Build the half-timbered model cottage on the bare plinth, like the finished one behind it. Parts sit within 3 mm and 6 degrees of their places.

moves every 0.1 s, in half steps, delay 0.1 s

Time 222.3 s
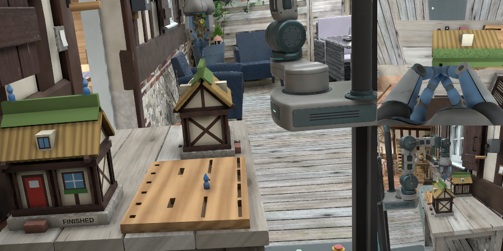C515 R510528625497600500423498436005t500490658i513500657m500513658r489500657e583464638

R498518501m502484491
R499518498m502484491
R500518500m502484491
R500518500m502484491
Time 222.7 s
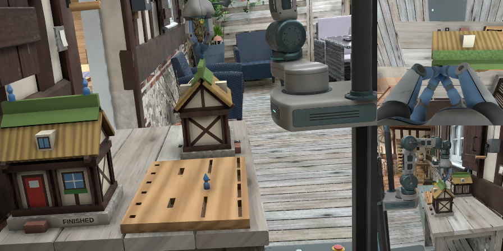C515 R510532625499600500423499436005t500490658i513500657m500513657r489500657e582464638

R500516500m502484491
R500514500m502484491
R500508500m502484491
Rm502484491
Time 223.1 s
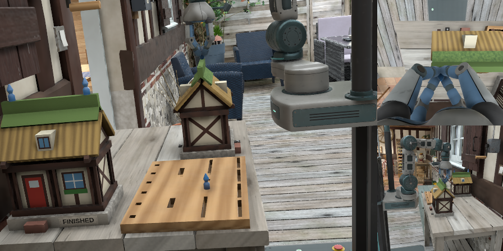C515 R510535625499600500423499436005t500490658i513500657m500513657r489500657e582464638

Rm502484491
Rm502484491
Rt500508496i488500494m501488494r511500494
Rt500503499i496500498m501496498r504500498
Rt500499500i501500500m500501500r499500500
Rt500497500i503500500m500503500r497500500
Rt500495500i505500500m500505500r495500500
Rt500487499i511500499m500511499r489500499
Rt500489499i509500500m500509500r491500500
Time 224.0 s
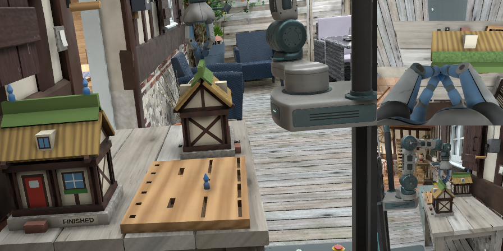C515 R510535625499600500423499436011t500487658i516500658m500516658r486500657e582464638

Rt500493500i504500500m500504500r494500500
Rt500499500
hold
R500498500m500499500
R500482500
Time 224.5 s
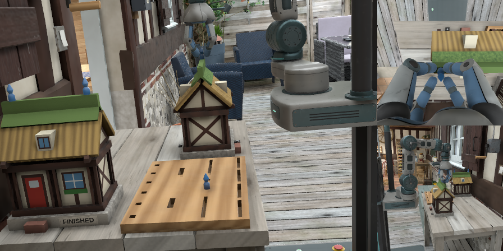C515 R510535625499600500423499436027t500477657i523500658m500523658r478500657e582464638

R499462498
R499448490
R498446476i501500500m500501500r499500500
R496462446
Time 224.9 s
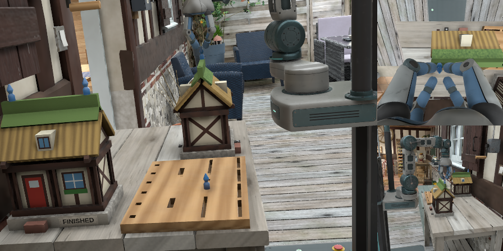C515 R510526624499600500423499436027t500477657i523500658m500523658r478500657e582464638

R492482416
R491498396
R491506390
R491512390
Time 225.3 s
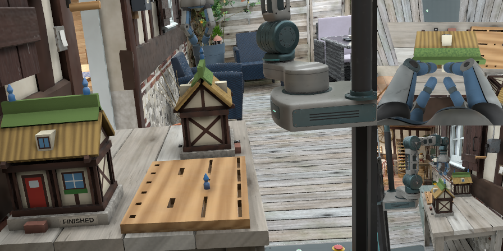C515 R509523602499600500423500436028t500477657i523500658m500524658r477500657e573464635

R490516391e449508462
R490522391
R492526394499502498500
R489530394
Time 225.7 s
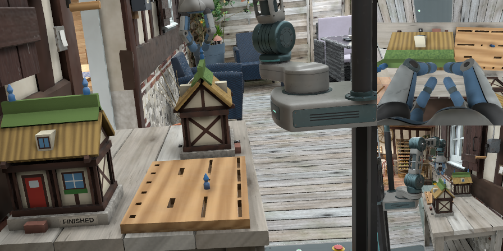C515 R507528579500600501423500436028t500477657i523500658m500524658r477500657e562466625

R488536395
R492540397498500501500
R492546400
R490550401
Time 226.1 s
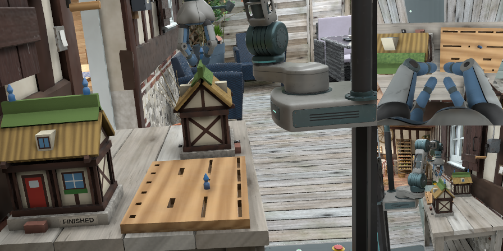C515 R505536556500600501423501437028t500477657i523500658m500524658r477500657e551468612

R490554404
R490558407498502501500e464534429
R491562408
R492566413
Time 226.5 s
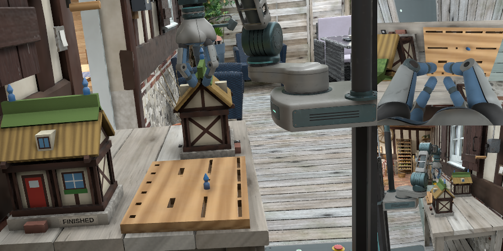C515 R504548536500600501422500438028t500477657i523500658m500524658r477500657e542475596

R490570414
R492574418
R493578423
R492584428t500499500
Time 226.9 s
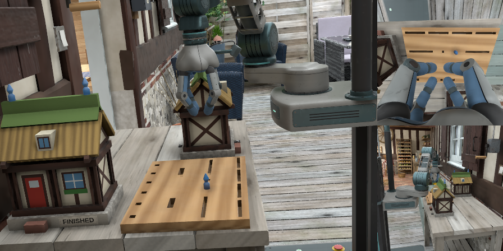C515 R503564518500600501422501437028t500477657i524500658m500524658r477500657e535484580

R491590437
R492596450e480554449
R495596463e484556456
R496578480
